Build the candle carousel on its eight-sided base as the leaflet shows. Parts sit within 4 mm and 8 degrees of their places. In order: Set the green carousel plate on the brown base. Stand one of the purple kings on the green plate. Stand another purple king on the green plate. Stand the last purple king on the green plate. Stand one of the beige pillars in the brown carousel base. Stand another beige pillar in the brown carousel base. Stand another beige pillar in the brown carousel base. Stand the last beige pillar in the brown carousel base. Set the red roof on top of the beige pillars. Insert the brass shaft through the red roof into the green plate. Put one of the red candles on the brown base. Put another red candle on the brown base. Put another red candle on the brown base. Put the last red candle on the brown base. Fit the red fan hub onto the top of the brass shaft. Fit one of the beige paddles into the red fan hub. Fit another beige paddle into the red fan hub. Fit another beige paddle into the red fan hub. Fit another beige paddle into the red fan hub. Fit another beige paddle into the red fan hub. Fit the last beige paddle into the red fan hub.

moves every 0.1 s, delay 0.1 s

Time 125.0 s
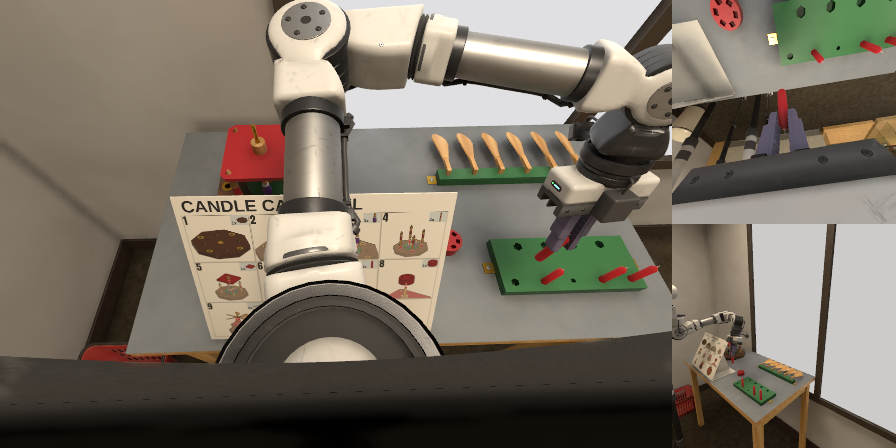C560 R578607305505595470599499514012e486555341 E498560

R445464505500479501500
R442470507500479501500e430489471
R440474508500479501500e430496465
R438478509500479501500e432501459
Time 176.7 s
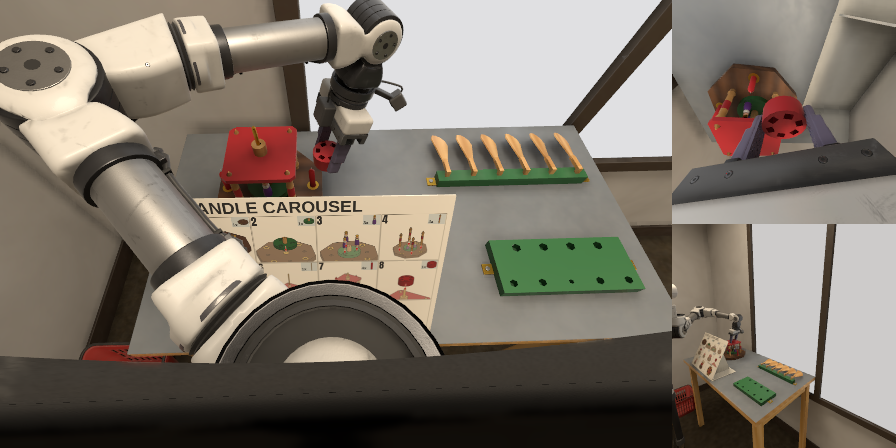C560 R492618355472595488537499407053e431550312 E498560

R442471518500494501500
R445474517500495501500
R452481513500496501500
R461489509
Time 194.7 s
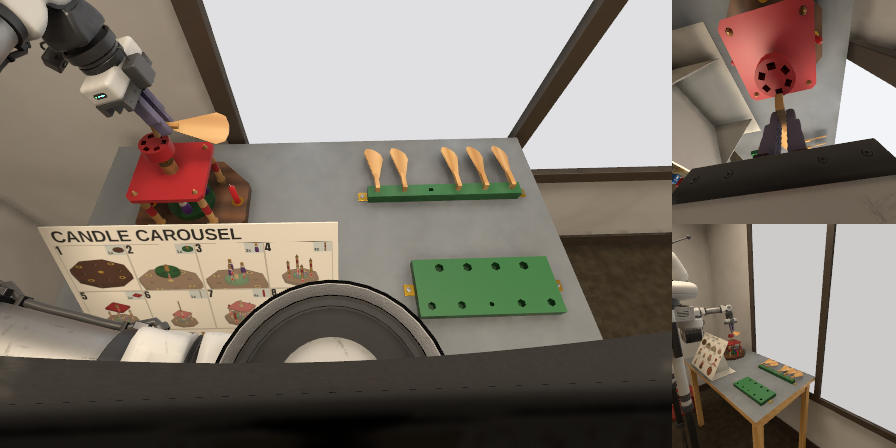C560 R424602358525597501496500600009e408554268 E498560

R500501501500499496500
R499502501500498493500
R499504501500499493500
R499505501500499495500
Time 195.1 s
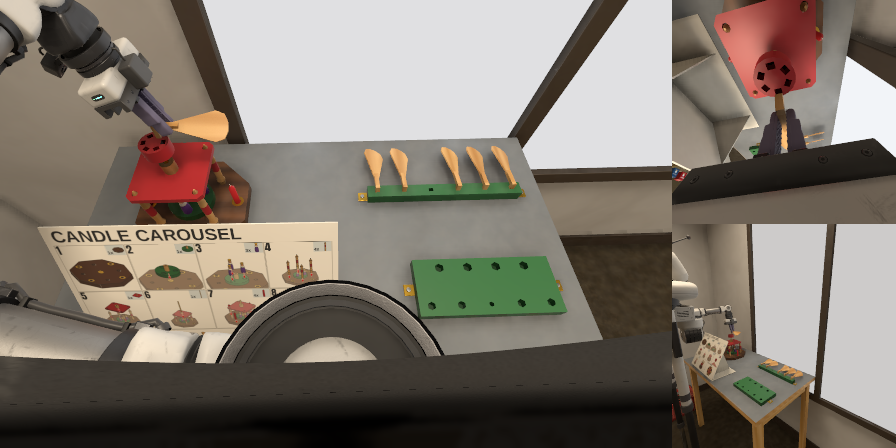C560 R424603358530595502495500600009e408555268 E498560

R500504500
hold
hold
hold
hold
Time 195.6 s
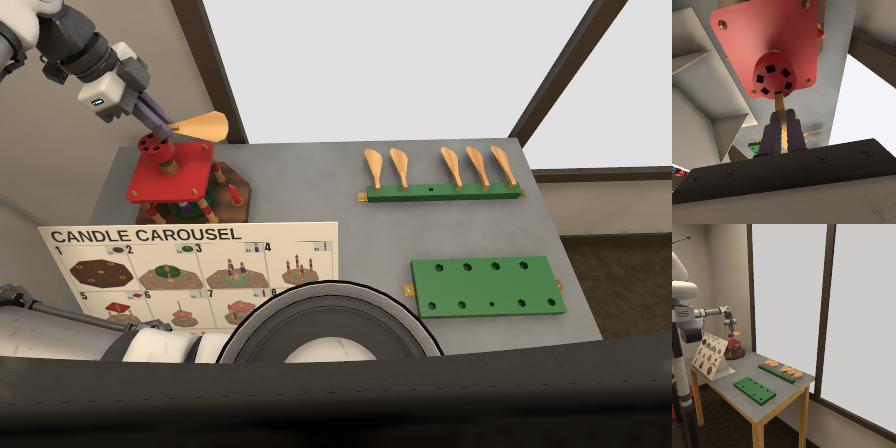C560 R423604359534594502494500600009e408557268 E498560

R501502500
R501504499
R501505499
R500504499
R500505500
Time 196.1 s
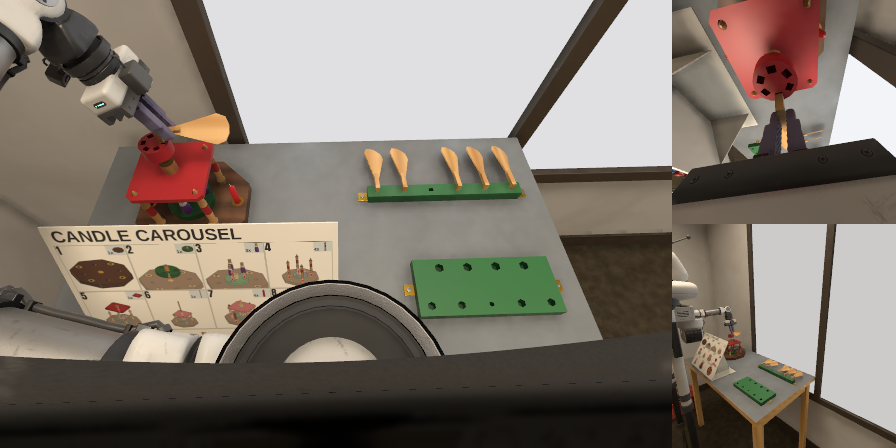C560 R424605358534594502494500600009e408558267 E498560

R500506500500501500500
R500509500500502500500
R500510499500502500500
R500507499
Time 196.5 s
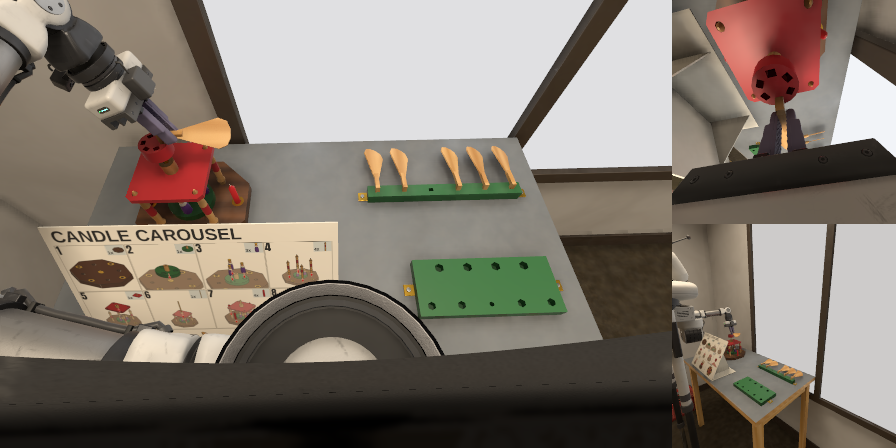C560 R424608358534594501496500600009e407559267 E498560

hold
hold
R500500500500500500511
hold
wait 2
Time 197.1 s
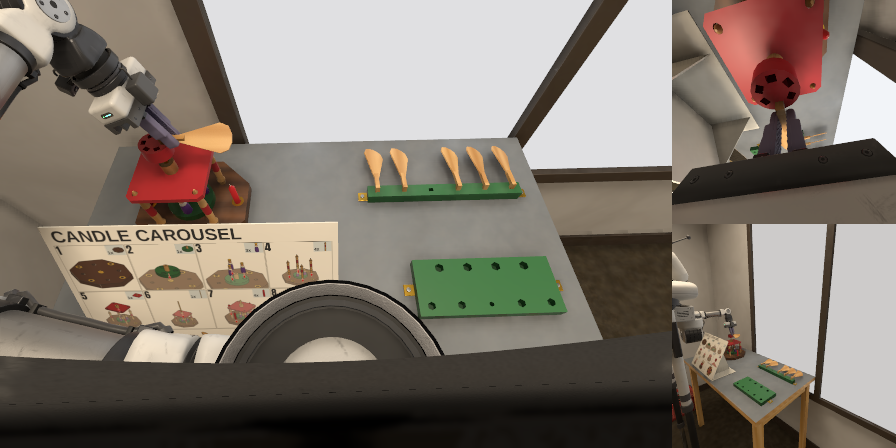C560 R424609358534594501496500600009e407560267 E498560

hold
hold
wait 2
R501491500
R505482500500502500500
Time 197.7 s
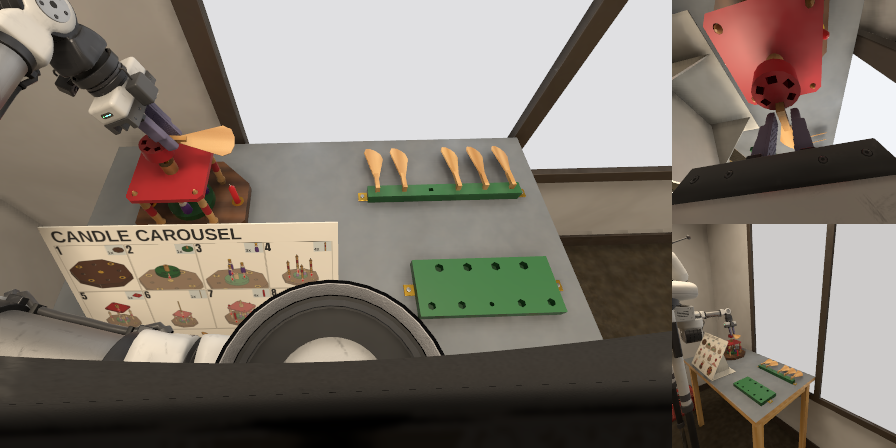C560 R424609358534594501496500600020e407560267 E498560

R518477501500508500500
R534478501500515501500
R546484501500529502500
R552491500500541503510
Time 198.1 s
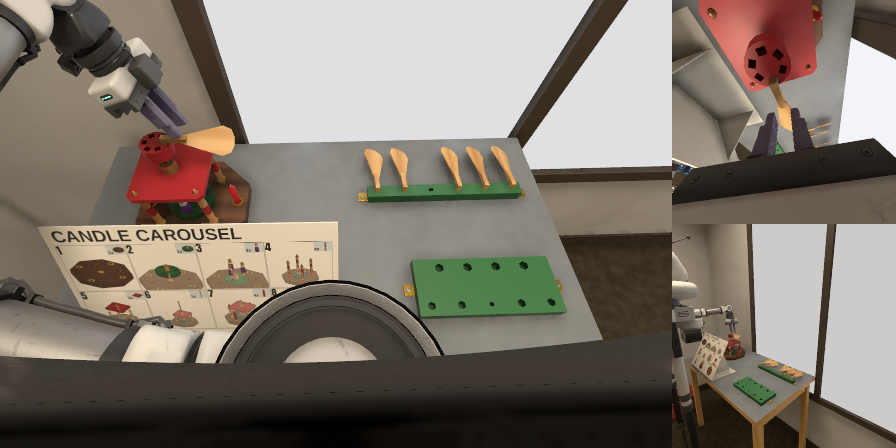C560 R431601358533594498507500600020e408556270 E498560

R551499500500548503500
R548503501501549503500e514489534
R547507501502549503500e515490533
R546509501503549502500e515497533
